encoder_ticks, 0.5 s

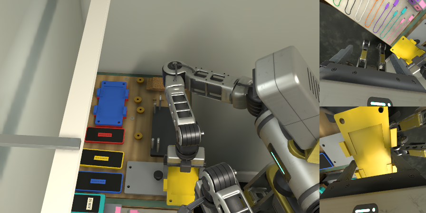R joints 74 49 -73 133 -94 100 12, 314 -158 924, 0 0 -100, -94 34 0, 99. L joints 109 30 -81 111 -67 101 -95, 346 75 1075, 0 0 -100, 0 -100 0, 110. Torso joints 379. Base. Camera 655 486 2103, -23 -60 -76, -95 31 4
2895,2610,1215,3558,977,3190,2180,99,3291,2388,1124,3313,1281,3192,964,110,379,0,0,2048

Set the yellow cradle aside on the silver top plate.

2846,2594,1175,3554,902,3156,2188,89,3291,2388,1124,3313,1281,3192,963,110,379,0,0,2048
